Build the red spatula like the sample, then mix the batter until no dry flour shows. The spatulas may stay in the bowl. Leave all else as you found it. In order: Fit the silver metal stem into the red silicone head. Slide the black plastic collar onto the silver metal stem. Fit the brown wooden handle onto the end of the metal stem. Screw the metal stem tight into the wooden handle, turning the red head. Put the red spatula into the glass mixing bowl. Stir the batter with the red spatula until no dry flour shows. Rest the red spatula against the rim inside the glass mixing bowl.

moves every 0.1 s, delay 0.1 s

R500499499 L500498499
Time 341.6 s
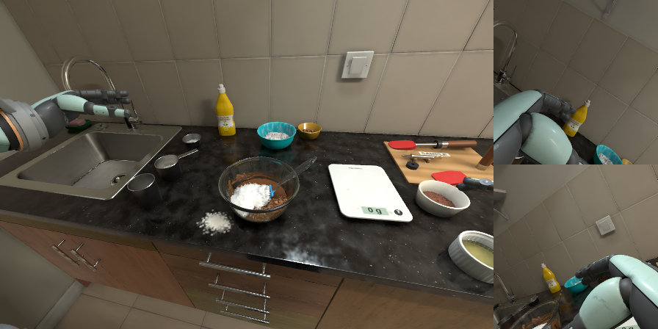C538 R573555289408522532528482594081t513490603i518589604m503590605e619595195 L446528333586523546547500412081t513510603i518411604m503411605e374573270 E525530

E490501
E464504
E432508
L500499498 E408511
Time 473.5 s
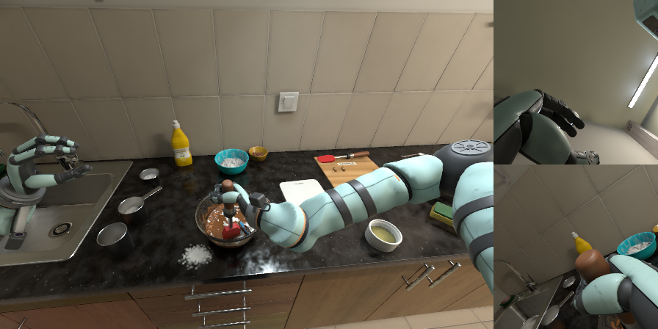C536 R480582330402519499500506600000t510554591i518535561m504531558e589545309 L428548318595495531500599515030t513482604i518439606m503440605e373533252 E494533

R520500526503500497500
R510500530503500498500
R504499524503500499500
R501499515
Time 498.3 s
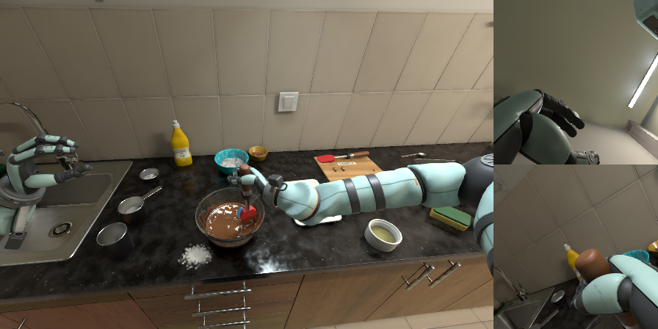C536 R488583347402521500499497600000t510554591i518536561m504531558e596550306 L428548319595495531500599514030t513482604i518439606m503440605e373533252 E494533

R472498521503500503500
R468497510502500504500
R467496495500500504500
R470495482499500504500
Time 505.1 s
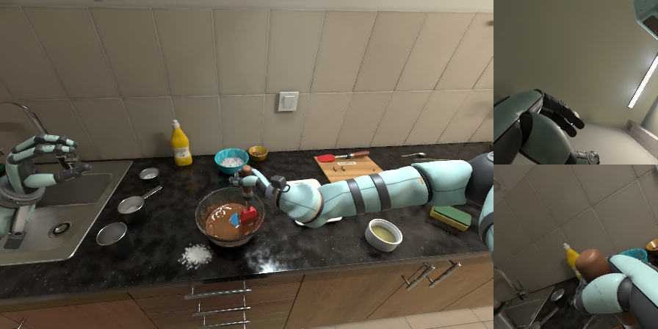C536 R489582344402521500500499600000t510554591i518536561m504531558e598548305 L428547318595495531500599515030t513482604i518439606m503440605e373533252 E494533

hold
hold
R500499503502502499500
R497499509503504500500
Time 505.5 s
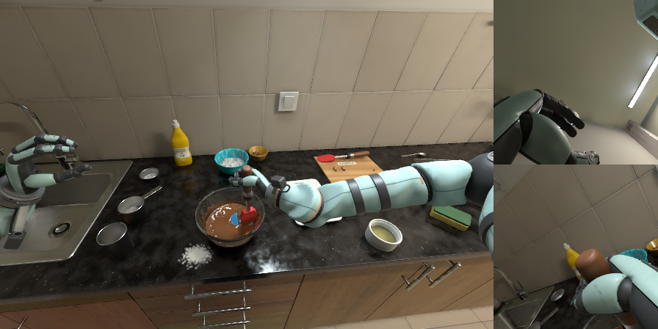C536 R489582344402521500500499600000t510554591i518536561m504531558e598548305 L428547318595495531500599515030t513482604i518439606m503440605e373533252 E494533

R494499519503507501500
R491498526503511502500
R485498528504513504500
R479498526503513505500
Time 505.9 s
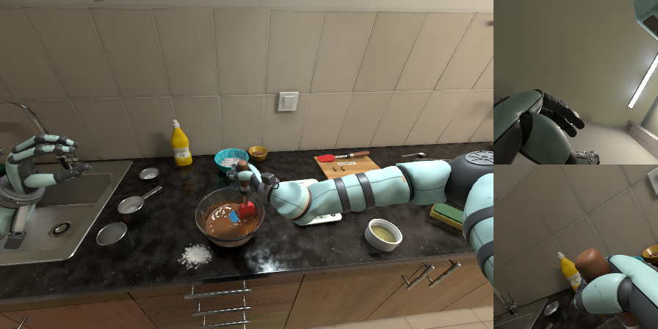C536 R486582352402519511511495599000t510554591i518536562m504531558e592550309 L428547318595495531500599515030t513482604i518439606m503440605e373533252 E494533

R473497517502513505500
R468496505501514506500
R470495489499515507500
R476495474497514506500
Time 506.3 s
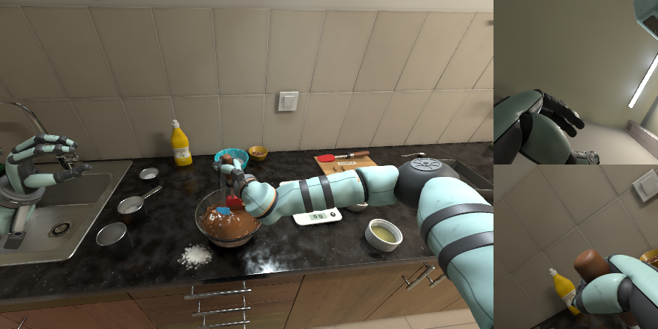C536 R474581361405510531530494595000t510554591i518536562m504531558e576558314 L428547318595495531500599514030t513482604i518439606m503440605e373533251 E494533

R485496465496508504500
R494497462496503502500
R503497462496501500500
R511498464496500499500
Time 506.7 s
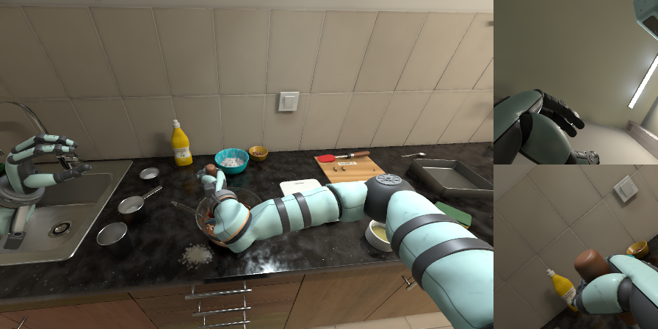C536 R467580348410507543543502590000t510554591i518536562m504531558e568568314 L429547318595495531500599515030t513482604i518439606m503440605e373533252 E494533

R519499469497499498500
R526499475498500497500
R532499488499500496500
R535500502500500496500
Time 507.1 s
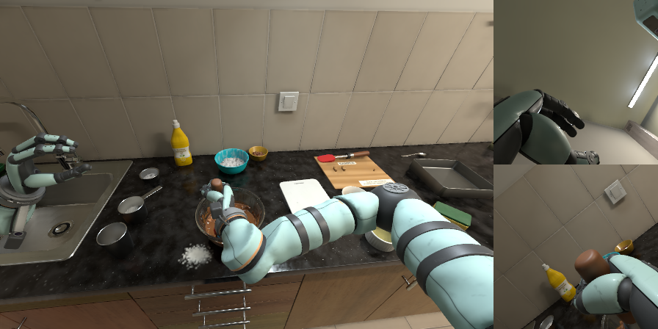C536 R475580335410511543543504590000t510554591i518536561m504532558e573571313 L429547318595495531500599515030t513482604i518439606m503440605e373533252 E494533

R531500515501500496500
R524500525502500496500
R516499532503500497500
R509499536504500498500
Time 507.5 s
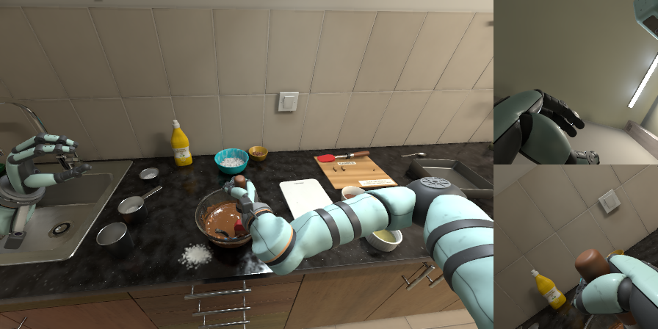C536 R487581341411515543543500590000t510554591i518536562m504531558e586564310 L428547318595495531500599515030t513482604i518439606m503440605e373533252 E494533

R501498536504499499500
R493497534504499500500
R484497530503500501500
R477496524503500503500
